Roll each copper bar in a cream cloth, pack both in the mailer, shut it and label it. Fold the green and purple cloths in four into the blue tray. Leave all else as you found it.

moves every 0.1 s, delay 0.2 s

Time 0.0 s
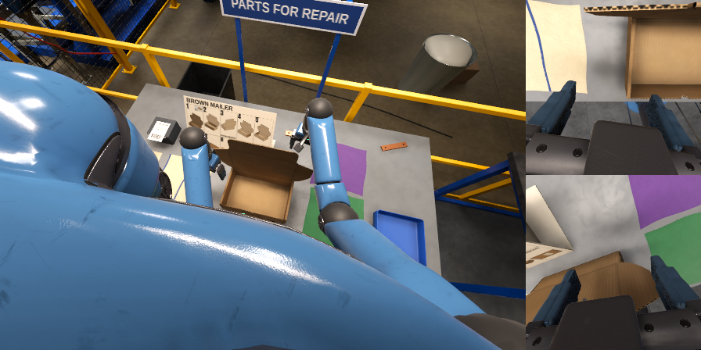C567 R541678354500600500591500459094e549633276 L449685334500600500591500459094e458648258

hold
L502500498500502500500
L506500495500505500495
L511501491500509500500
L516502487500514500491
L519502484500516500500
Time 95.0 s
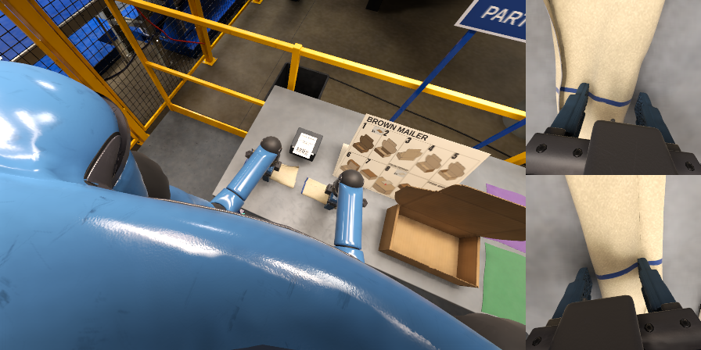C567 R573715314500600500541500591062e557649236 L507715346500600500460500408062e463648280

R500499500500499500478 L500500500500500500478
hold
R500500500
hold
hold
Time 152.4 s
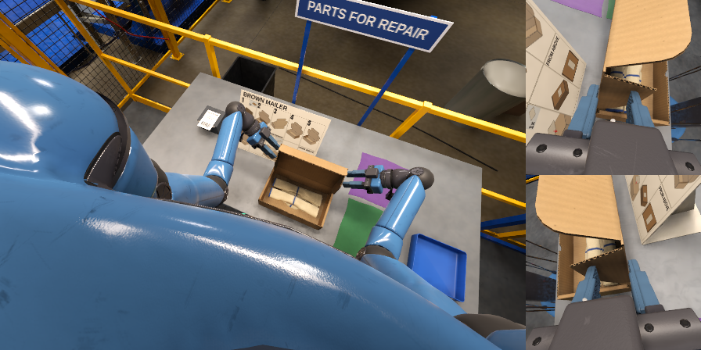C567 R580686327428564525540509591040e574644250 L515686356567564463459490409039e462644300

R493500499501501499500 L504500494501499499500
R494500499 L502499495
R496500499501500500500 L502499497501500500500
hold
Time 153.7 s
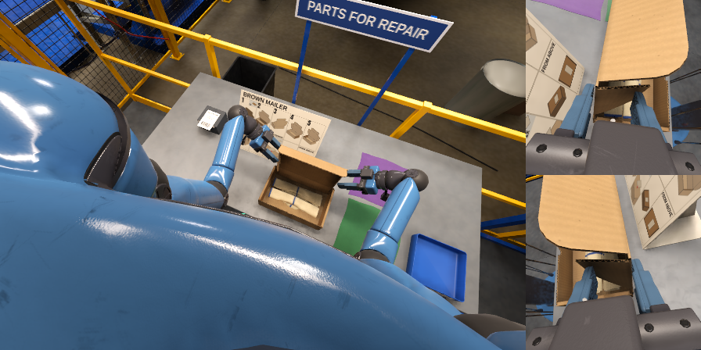C567 R577686327428564527541506591047e571645247 L517686353568564465459493409050e462645296

hold
L501500500500500500507
R499500499501500499500 L500500499501500499500
R498500497503500499500 L499500497503499498500
R497500494505500498500 L498501493506499497500
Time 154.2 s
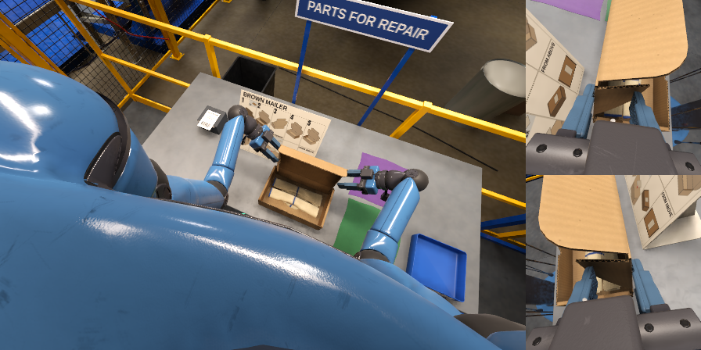C567 R577686327429564527541506591047e571645247 L517686353568564464459493409047e462645296

R495501491508500496500 L497502490508500496500
R494502489509500496500 L496502488510500496500
R494502488510500496500 L495502488511500495500
R494503488510500496500 L495503487510500495500
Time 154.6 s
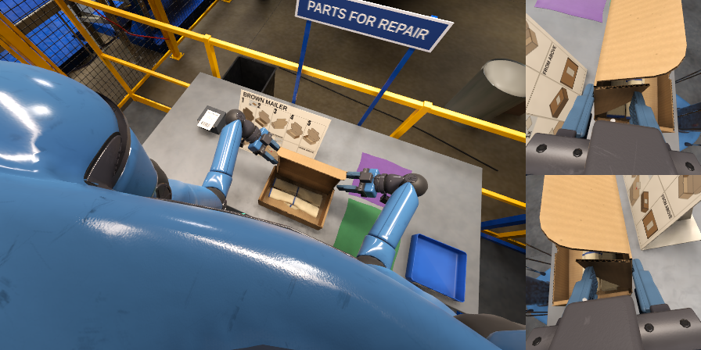C567 R575687324431565532541498591047e567647242 L516687351571564470459502409047e460647290

R494504488510501496500 L495505488510499495500
R494505488510501496500 L495506488510500495500
R494506488510500495500 L495506487510500496500
R494507488510500495500 L495507487510500496500
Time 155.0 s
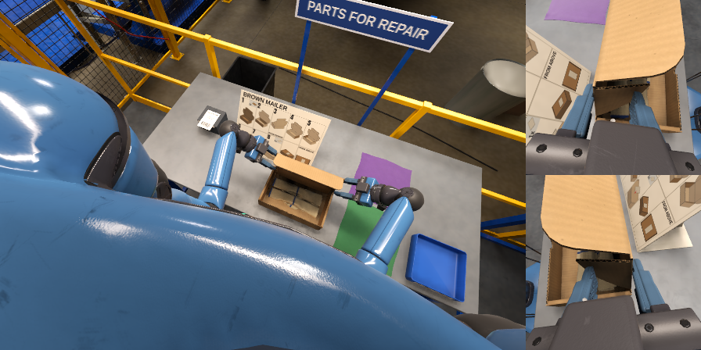C567 R573688319435563542540481590047e561649233 L514688346575563480460519410047e458649278

R494508488510500496500 L495508487510500495500
R494509488511500496500 L495509487510500495500
R494510488510500495500 L495510487510500495500
R494510488510500495500 L495511488510500495500
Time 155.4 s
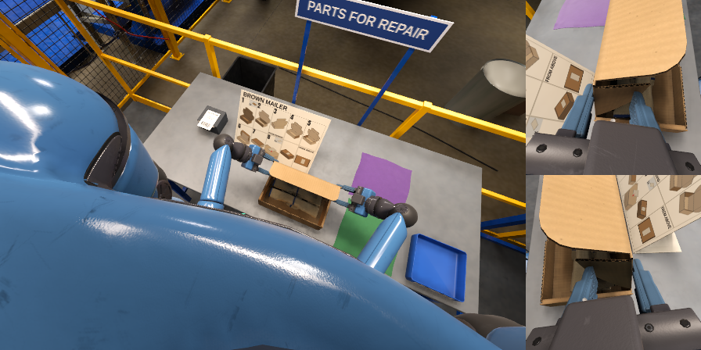C567 R571691314440560552538465585047e553649224 L511691340580560490462536415047e456649267

R494511488510500496500 L495512488510500496500
R494513488510500496500 L495512488510500496500
R494513489510500496500 L495513488510500495500
R495514489510500496500 L496514489510499495500
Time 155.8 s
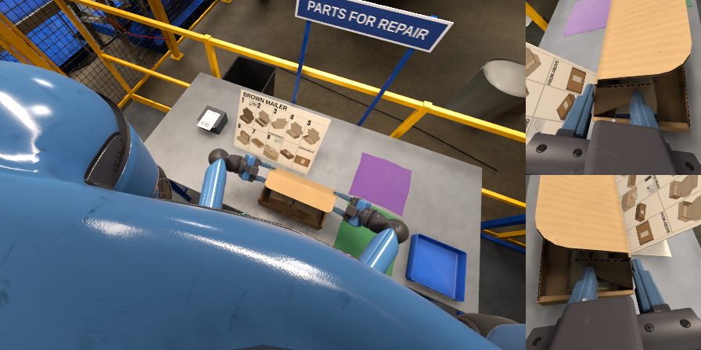C567 R568695309444555561535449578047e546648217 L509695335584555499465552422048e456648257

R495515490510500496500 L496515490509499496500
R496515491509500496500 L497515491509500496500
R496514493508500496500 L497515492508500496500
R497512495506500497500 L498512494506500497500
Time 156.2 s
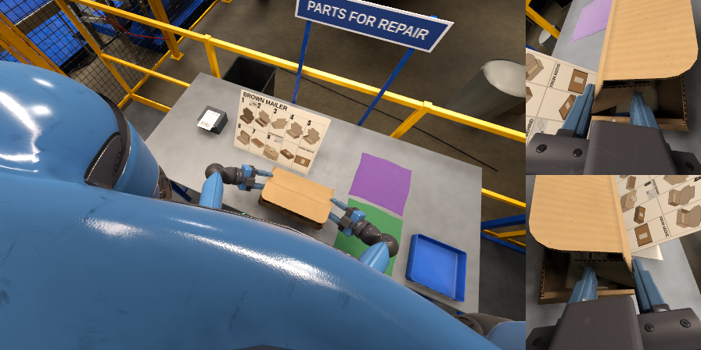C567 R566701304447548570531434569047e541647213 L507701331587548508470566431047e456647251

R497509497504500498500 L499509496504500498500
R498506498503500499500 L500506497502500499500
hold
hold
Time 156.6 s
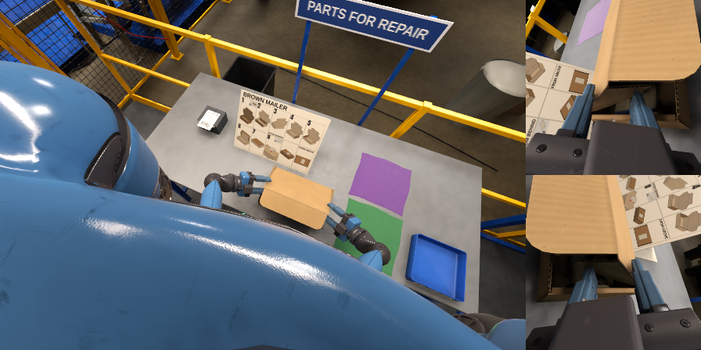C567 R565706302450544574527426562047e539647212 L506707328589543513473574438047e458647249

hold
hold
hold
hold
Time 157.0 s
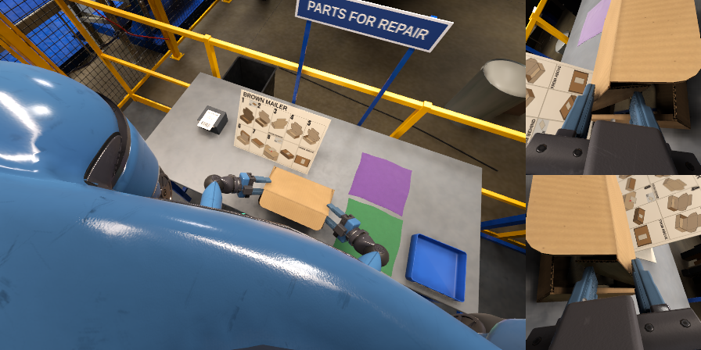C567 R565707301450543575527425561047e539647212 L506707328590543513473575439047e458647249

hold
hold
R500500500
hold
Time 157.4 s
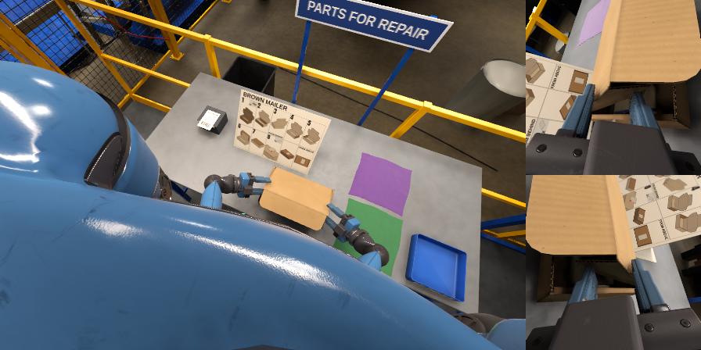C567 R565707301450543575527425561047e539647212 L506707328590543513473575439047e458647249

hold
hold
hold
hold
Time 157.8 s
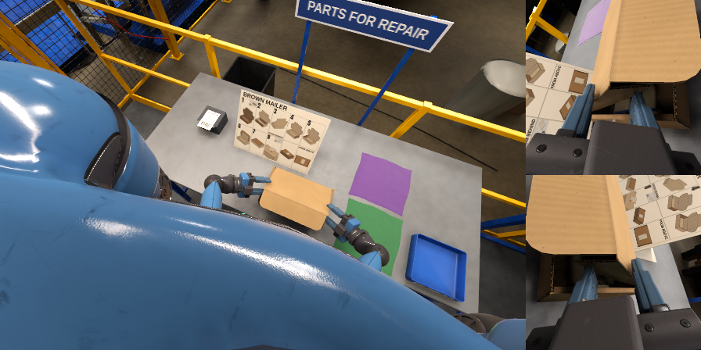C567 R565707301450543575527425561047e539647212 L506707328590543513473575439047e458647249

hold
hold
hold
hold
hold
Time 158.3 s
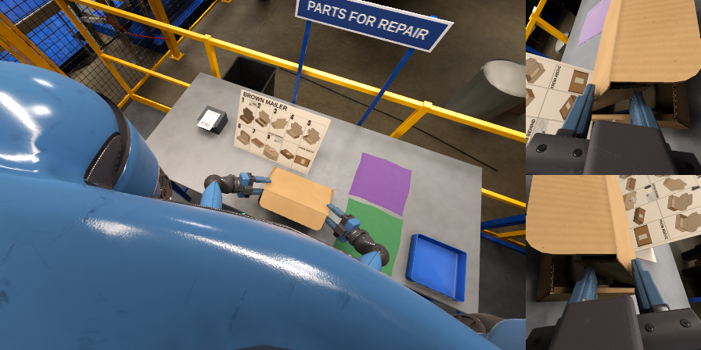C567 R565707301450543575527425561047e539647212 L506707328590543513473575439047e458647249

hold
hold
hold
hold
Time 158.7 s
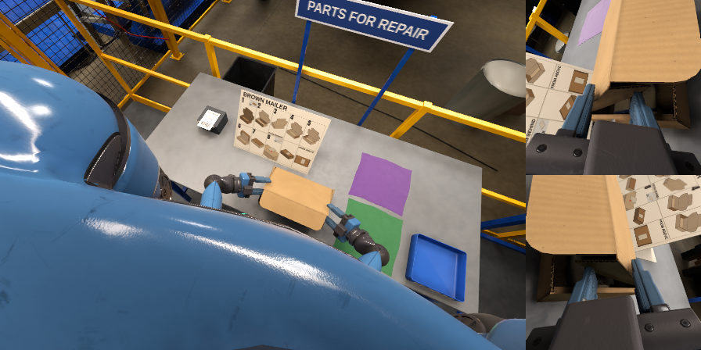C567 R565707301450543575527425561047e539647212 L506707328590543513473575439047e458647249

hold
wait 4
R503500499497500501500
R506500497494500503500
R509500495492500504500
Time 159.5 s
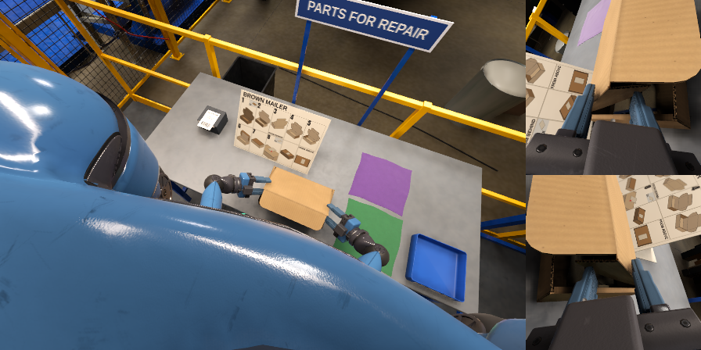C567 R565707301450543575527425561047e539647212 L506707328590543513473575439047e458647249

R511499495490500505500
R510497497489501504500
R507494501489502501500
R506483506489504495500
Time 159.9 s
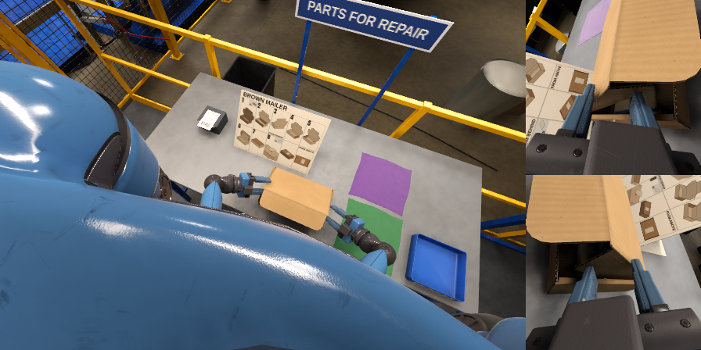C567 R569707299447549570531435569047e541648215 L506707328590542513474575439048e458647249

R507472509490507491504
R506469509491508489500
R503472506492508489506
R499479504492507490500
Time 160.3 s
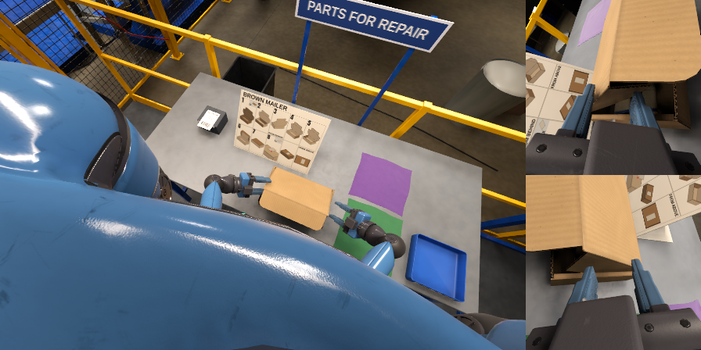C567 R572700302455563564533445577047e540647212 L506707328590542513474575439048e458647248

R494485501492507490511
R489488501492507490500
R486490501492507491510
R484493500492507491500
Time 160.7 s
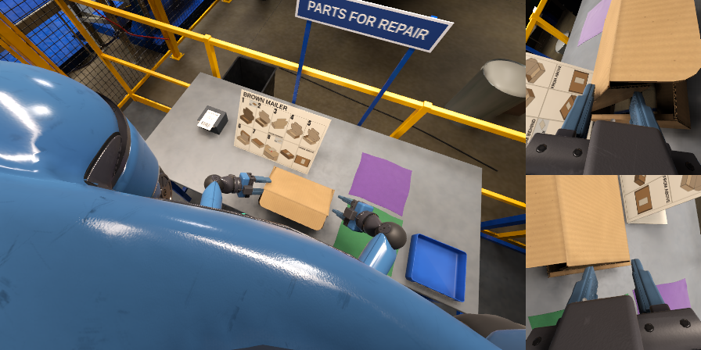C567 R572690303474577558533450580052e540646205 L506707328590542513474575439048e458647249

R482496500492506491500
R480498500493505492500
R479500501495505493505
R477501500496505494500
